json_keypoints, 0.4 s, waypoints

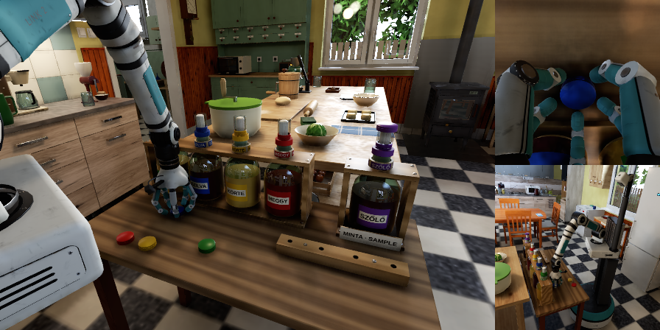R 482 309 23, 0 0 -100, 55 83 0, 54, tips 0 -35 146, 35 -11 146, 21 28 147, -21 29 147, -35 -11 146. Base. Camera 117 -390 491, 65 65 -40, 69 -72 -3
{"arm": {"points": [482.1, 308.6, 142.6, 461.3, 277.7, 22.6, 502.4, 339.8, 22.6], "thumb": [0.0, -35.4, 146.4], "index": [35.2, -11.3, 146.4], "middle": [20.7, 28.1, 146.8], "ring": [-20.6, 28.7, 146.5], "little": [-34.6, -11.2, 146.5]}, "base": [0.0, 0.0, 0.000]}

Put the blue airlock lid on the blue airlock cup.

{"arm": {"points": [481.7, 309.0, 136.7, 465.2, 284.2, 16.6, 498.5, 334.7, 16.8], "thumb": [0.0, -28.9, 146.4], "index": [28.8, -9.5, 146.4], "middle": [15.9, 21.8, 146.8], "ring": [-15.8, 22.3, 146.6], "little": [-27.1, -9.1, 146.5]}, "base": [0.0, -0.1, 0.000]}
